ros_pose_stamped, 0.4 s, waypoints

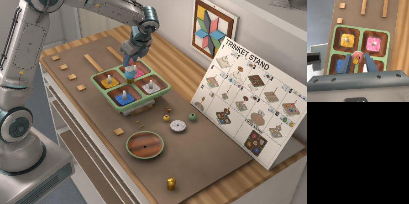R 552 -32 206, 3 42 -91, 100 -6 1, 36. Base. Camera -283 -844 995, 58 49 -65, 64 -77 0
pose: {position: {x: 0.5520, y: -0.0316, z: 0.2060}, orientation: {x: -0.710, y: -0.671, z: -0.160, w: 0.146}}
gripper: {position: 0.0357}
base: {forward: 0.0000, left: 0.0000, turn_left: 0.000}

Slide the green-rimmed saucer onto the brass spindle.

pose: {position: {x: 0.5522, y: -0.0360, z: 0.2147}, orientation: {x: -0.710, y: -0.671, z: -0.158, w: 0.146}}
gripper: {position: 0.0409}
base: {forward: 0.0001, left: 0.0000, turn_left: 0.000}
